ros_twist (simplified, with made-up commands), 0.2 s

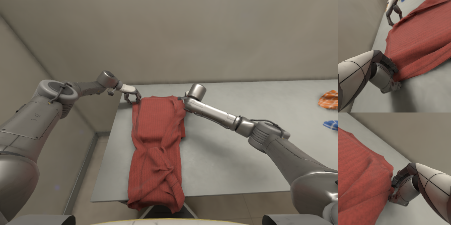R 734 -123 829, 0 0 -100, 100 1 0, 29, tips 15 28 134, 24 73 136, 6 74 135, -11 75 131. L 772 246 826, 0 0 -100, -32 95 0, 30, tips 15 -28 134, 25 -73 136, 6 -74 135, -11 -74 132. Base. Head 0 49. Camera 136 0 1445, 66 0 -75, 0 -100 0

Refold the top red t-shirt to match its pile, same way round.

right_twist: {linear: {x: -0.001, y: 0.002, z: -0.003}, angular: {x: 0.00, y: 0.00, z: 0.00}}
right_gripper: {position: 0.029}
right_thumb: {thumb_x: 0.000, thumb_y: 0.000, thumb_z: 0.000}
right_index: {index_x: 0.000, index_y: 0.000, index_z: 0.000}
right_middle: {middle_x: 0.000, middle_y: 0.000, middle_z: 0.000}
right_ring: {ring_x: 0.000, ring_y: 0.000, ring_z: 0.000}
left_twist: {linear: {x: 0.003, y: 0.000, z: -0.007}, angular: {x: 0.00, y: 0.00, z: 0.00}}
left_gripper: {position: 0.030}
left_thumb: {thumb_x: 0.000, thumb_y: 0.000, thumb_z: 0.000}
left_index: {index_x: 0.000, index_y: 0.000, index_z: 0.000}
left_middle: {middle_x: 0.000, middle_y: 0.000, middle_z: 0.000}
left_ring: {ring_x: 0.000, ring_y: 0.000, ring_z: 0.000}
cmd_vel: {linear: {x: 0.000, y: 0.000}, angular: {z: 0.00}}
head: {pan: 0.00, tilt: 0.00}
